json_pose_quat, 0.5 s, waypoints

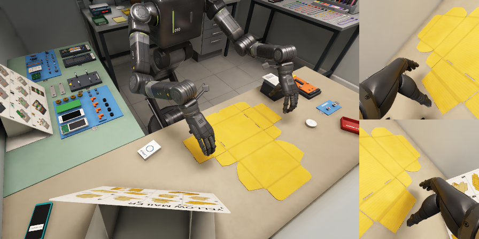R 611 -302 897, -7 0 -100, 99 12 -7, 96, tips 15 -12 123, 21 106 124, 4 106 125, -13 107 122, -28 104 102. L 652 146 896, -7 2 -100, -95 29 7, 96, tips 15 12 123, 21 -106 124, 4 -106 125, -13 -107 122, -28 -104 102. Base. Camera 948 -649 1524, -56 40 -73, 58 81 -1
{"right": {"position": [0.611, -0.302, 0.897], "rotation": [0.024, -0.663, -0.748, 0.024], "gripper": 0.096, "thumb": [0.015, -0.012, 0.123], "index": [0.021, 0.106, 0.124], "middle": [0.004, 0.106, 0.125], "ring": [-0.013, 0.107, 0.122], "little": [-0.028, 0.104, 0.102]}, "left": {"position": [0.652, 0.146, 0.896], "rotation": [0.022, 0.595, -0.803, -0.031], "gripper": 0.096, "thumb": [0.015, 0.012, 0.123], "index": [0.021, -0.106, 0.124], "middle": [0.004, -0.106, 0.125], "ring": [-0.013, -0.107, 0.122], "little": [-0.028, -0.104, 0.102]}, "base": [0.000, 0.000, 0.000]}

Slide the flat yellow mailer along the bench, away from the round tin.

{"right": {"position": [0.613, -0.301, 0.830], "rotation": [0.021, -0.663, -0.748, 0.027]}, "left": {"position": [0.653, 0.147, 0.829]}}
